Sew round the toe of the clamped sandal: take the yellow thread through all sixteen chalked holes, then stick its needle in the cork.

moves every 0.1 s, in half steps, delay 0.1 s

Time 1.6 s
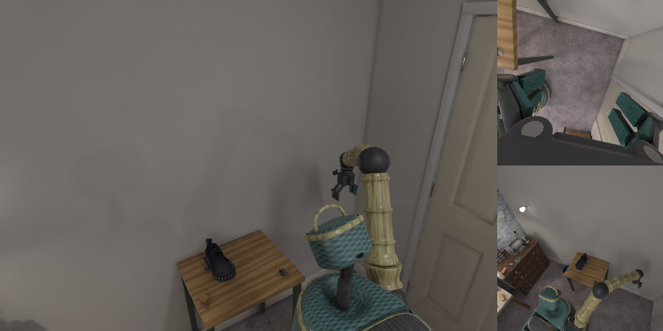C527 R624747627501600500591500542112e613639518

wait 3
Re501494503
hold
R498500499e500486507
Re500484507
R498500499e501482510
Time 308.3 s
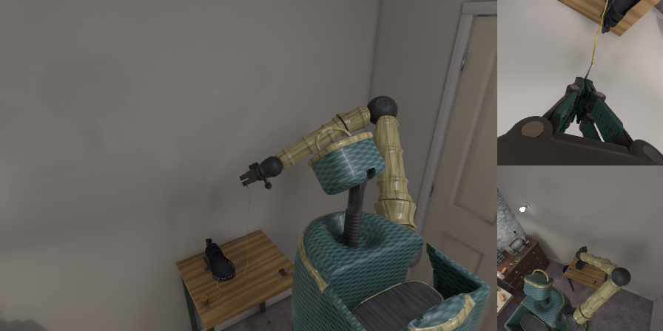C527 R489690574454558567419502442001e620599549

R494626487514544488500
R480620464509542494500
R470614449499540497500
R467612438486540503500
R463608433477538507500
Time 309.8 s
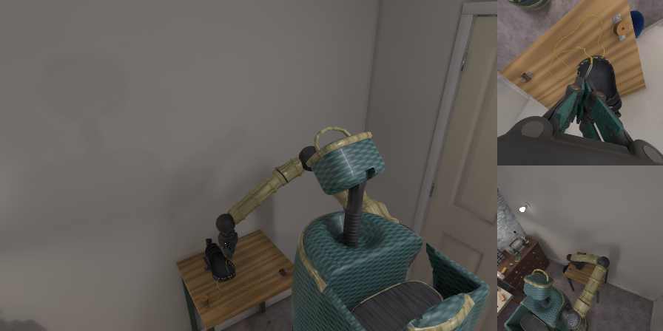C527 R461776541499599514409493542001e564664570

R436600498456526511500
R438598514460524511500
R456582539474514508500
R476560558
R490546555501500503500
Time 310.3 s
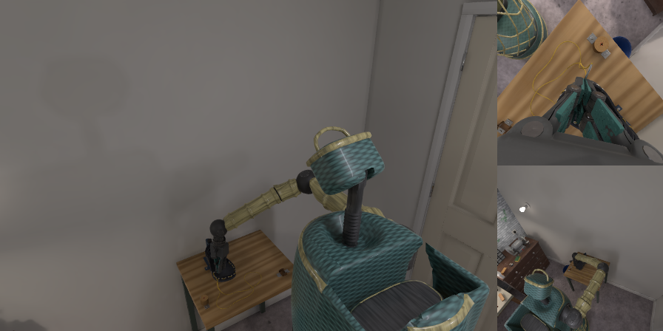C527 R450797549495599490417501555001e562692572

R496544542
R498540522
R498536511
R499524502
R500514500
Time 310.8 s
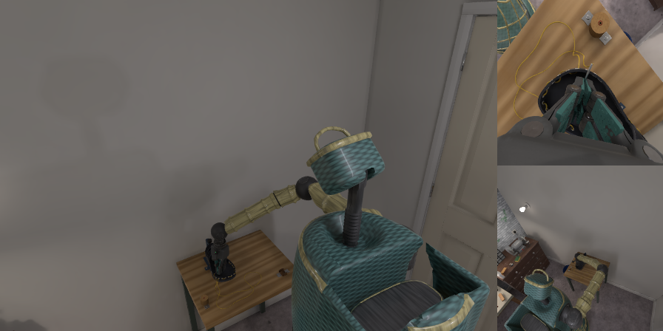C527 R449806553495599491416501555001e561698571

hold
R502502501
hold
hold
hold
R500504500
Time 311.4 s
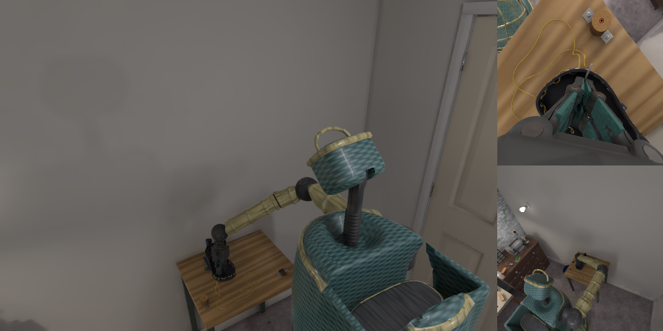C527 R449807553494599491416500555001e561698571

R500508500
R500510500
R500508500
R500506500
R500502500500502500510
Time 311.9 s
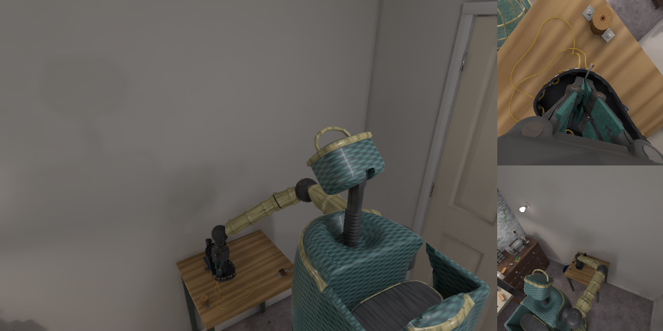C527 R449809553494599491416500555001e561700570

R500500500500502500506
hold
hold
R498498499
R498490499496500502500
R498480499492500505500
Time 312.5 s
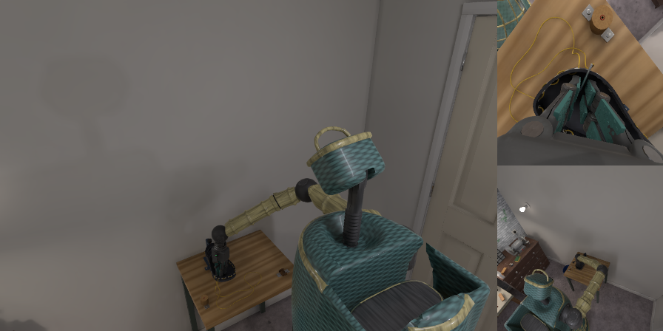C527 R449809553494599491417500555012e561700570

R499468495485500510500
R495460490476498516500
R489464484471500520500
R486476480469500521500
R484486476469500521500
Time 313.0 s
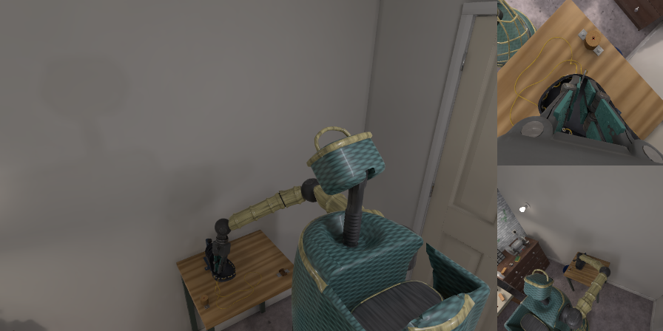C527 R447800550480593470417500555012e572706574

R482492475469500521500
R483496474469500521500
R487498476471500520500
R490502482479500515500
R492502490487500511500
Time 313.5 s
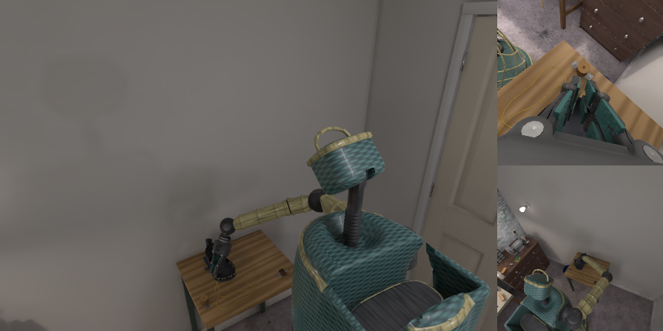C527 R443799544466578448416500555012e579721573

R494502494492500505500
R498502496496500502500
R499500497
hold
hold
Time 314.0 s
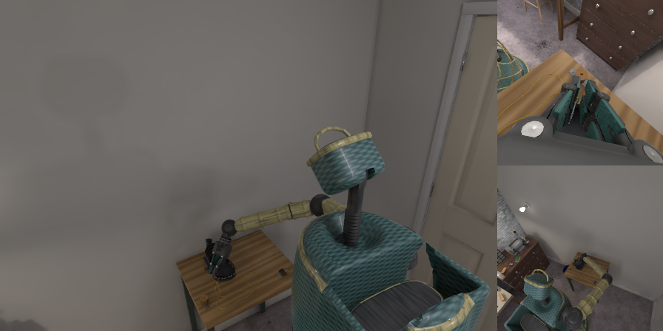C527 R443799543464575445416500555012e580724572

hold
R498502496
R497506493
R497508493500502500500
R497508493
hold
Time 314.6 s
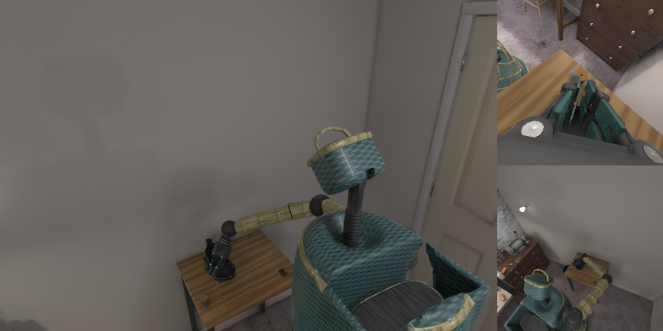C527 R442800542463575445417500556012e579725572

hold
R500500500500500500488
hold
hold
hold
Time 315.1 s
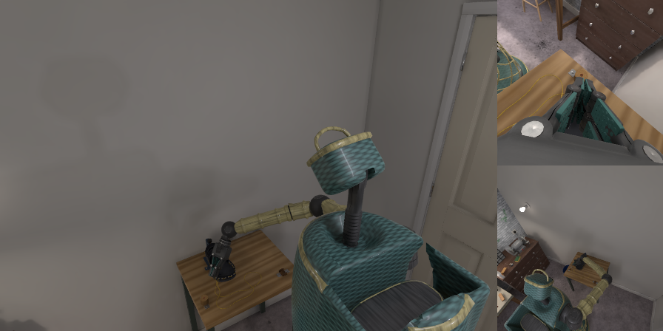C527 R442801541463575445417500556001e579725571

hold
hold
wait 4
R498496496504500498500
R494492494508500495500
R489486487513500489500e473466502
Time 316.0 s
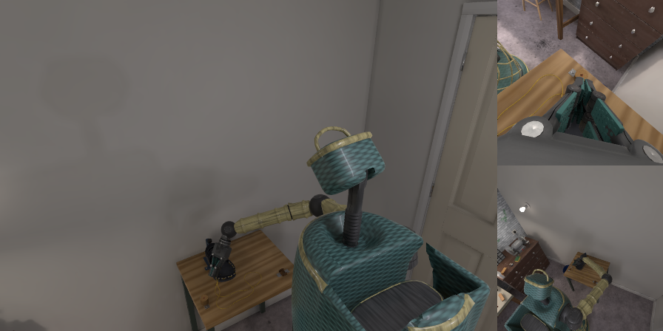C527 R441800541465577447417500556001e578723572

R485482479520500486500
R478482470523498486500
R473484463520498486500
R472496457513500489500
R474504461509500494500
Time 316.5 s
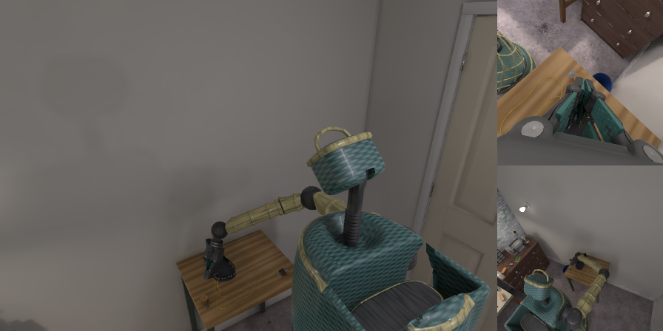C527 R435797531475589461417501555001e564710570

R483514474
R493520489503500499500
R500520500
R501510503
hold
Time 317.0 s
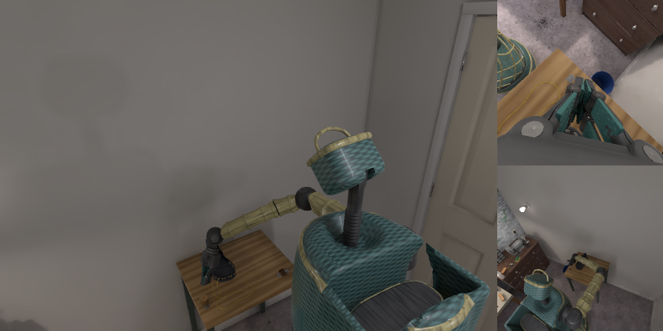C527 R433801530476590463417500555001e560711568

hold
R500500500
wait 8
R500504500504500498500
R500508500509500494500
R500510500512500491500
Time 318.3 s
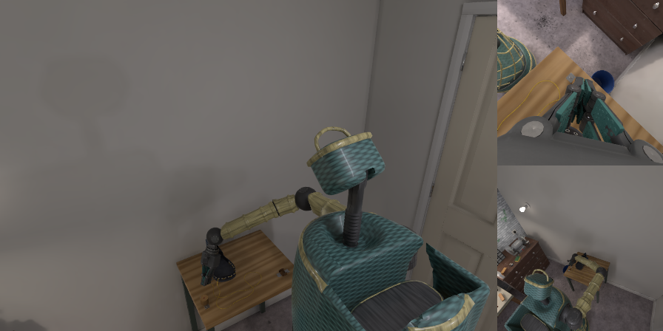C527 R433802530478592466417500555001e559710568

R502510501512500491500
R503510502512500491500
R504510505512500491500
R503508507511500493500
R503506507508500495500
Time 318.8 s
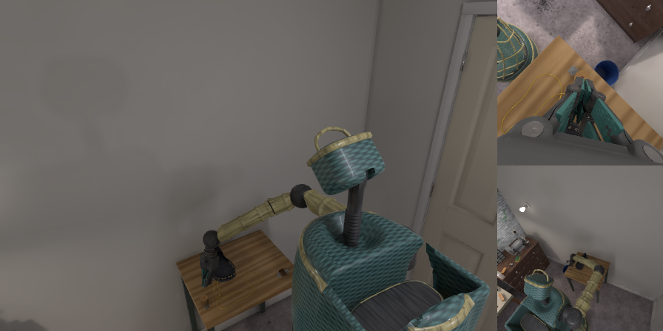C527 R434804531484596476417500555001e553704566

R506506506508500495500
R506506506507500497500
R505504508504500498500
R505502508
R506500509501500498500
